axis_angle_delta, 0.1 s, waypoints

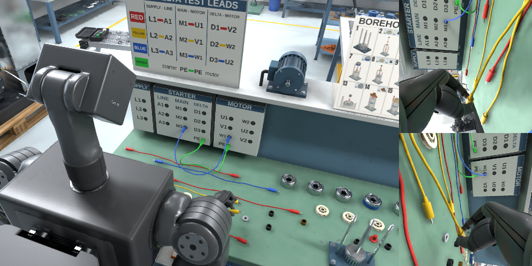R 402 -209 64, 24 -63 -74, 97 19 15, 3, tips 12 28 104, 13 49 106, 6 37 54, -9 35 48, -18 35 44. L 383 230 64, 17 65 -74, -98 11 -14, 3, tips 12 -28 104, 13 -49 106, 5 -37 54, -9 -35 48, -18 -35 43. Base. Camera -260 -311 889, 75 25 -61, 33 -94 2

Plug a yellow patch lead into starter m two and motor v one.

right position: 3.9 0.5 4.1; rotation: -0.18 -0.28 0.94 16.1; gripper: 0.0; thumb: 0.1 0.9 -0.2; index: 0.2 -0.9 -0.3; middle: 0.0 0.0 0.0; ring: 0.0 0.0 0.1; little: 0.0 0.0 0.0
left position: 4.5 -0.7 4.2; rotation: 0.20 -0.27 -0.94 16.9; gripper: 0.0; thumb: 0.1 -0.8 -0.2; index: 0.1 0.9 -0.3; middle: 0.0 0.0 0.2; ring: 0.1 0.0 0.0; little: 0.0 0.0 0.2
base: 0.0 0.0 0.0
